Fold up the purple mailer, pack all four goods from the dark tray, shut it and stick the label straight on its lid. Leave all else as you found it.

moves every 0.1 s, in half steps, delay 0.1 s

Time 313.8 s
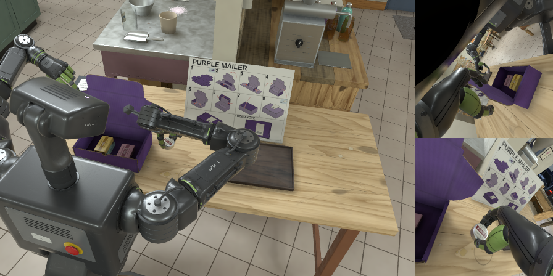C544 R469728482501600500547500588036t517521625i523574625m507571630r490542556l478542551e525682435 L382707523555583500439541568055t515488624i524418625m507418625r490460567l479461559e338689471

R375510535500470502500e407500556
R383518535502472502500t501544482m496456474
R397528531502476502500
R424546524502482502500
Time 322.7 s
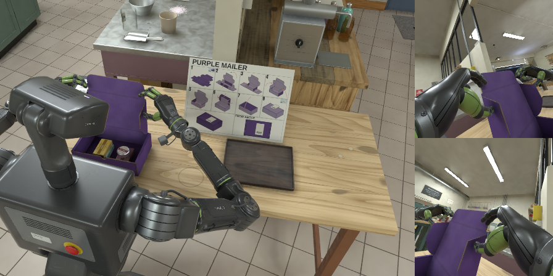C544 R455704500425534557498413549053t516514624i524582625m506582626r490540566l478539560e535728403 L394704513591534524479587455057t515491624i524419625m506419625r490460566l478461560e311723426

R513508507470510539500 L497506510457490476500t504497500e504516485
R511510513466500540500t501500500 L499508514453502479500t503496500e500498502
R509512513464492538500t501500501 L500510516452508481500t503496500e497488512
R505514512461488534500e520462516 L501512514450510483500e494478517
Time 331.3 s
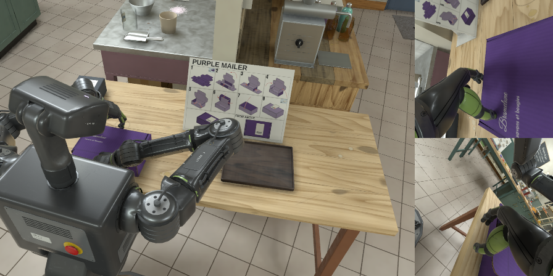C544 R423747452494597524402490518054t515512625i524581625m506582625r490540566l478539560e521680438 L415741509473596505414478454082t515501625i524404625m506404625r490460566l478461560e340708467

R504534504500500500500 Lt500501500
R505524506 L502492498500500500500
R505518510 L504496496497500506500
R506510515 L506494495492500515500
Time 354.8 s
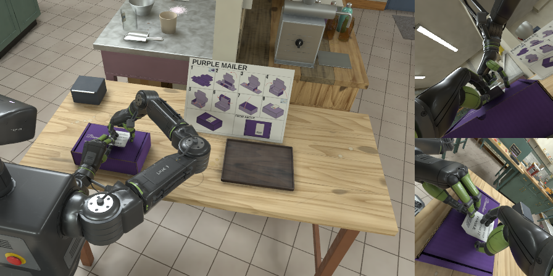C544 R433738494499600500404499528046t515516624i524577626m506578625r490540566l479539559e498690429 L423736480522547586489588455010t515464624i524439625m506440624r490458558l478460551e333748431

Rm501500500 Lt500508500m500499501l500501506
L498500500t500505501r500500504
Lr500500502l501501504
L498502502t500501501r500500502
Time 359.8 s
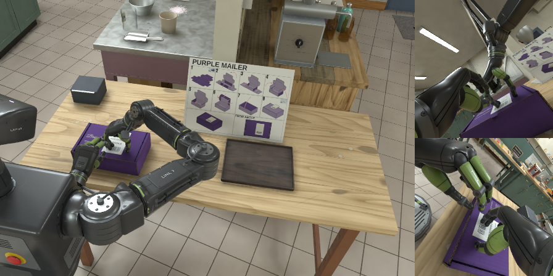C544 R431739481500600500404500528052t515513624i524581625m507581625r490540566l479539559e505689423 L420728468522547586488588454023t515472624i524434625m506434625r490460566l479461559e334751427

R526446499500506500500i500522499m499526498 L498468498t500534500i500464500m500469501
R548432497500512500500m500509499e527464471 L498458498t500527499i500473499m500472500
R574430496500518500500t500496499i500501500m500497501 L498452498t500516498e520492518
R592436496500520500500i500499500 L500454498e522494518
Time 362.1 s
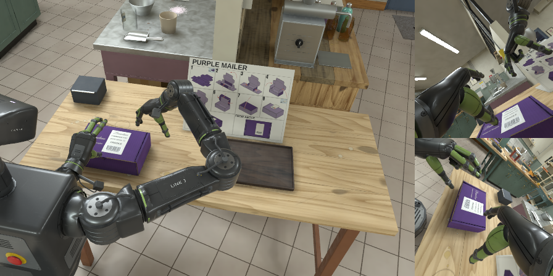C544 R463713481500600500413500550096t515487623i524606624m506606625r490540566l479539559e517679406 L420714468522547586489588454096t515512623i524394624m506394625r490460566l479461559e340749431

hold
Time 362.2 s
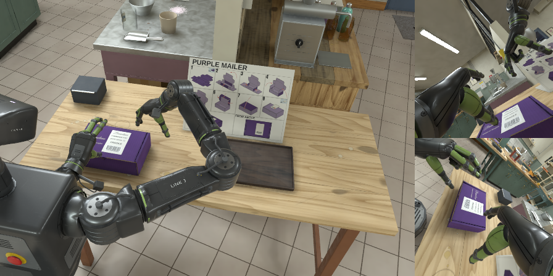C544 R463713481500600500413500550096t515487623i524606624m506606625r490540566l479539559e517679406 L420714468522547586489588454096t515512623i524394624m506394625r490460566l479461559e340749431

hold
hold
hold
hold
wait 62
done
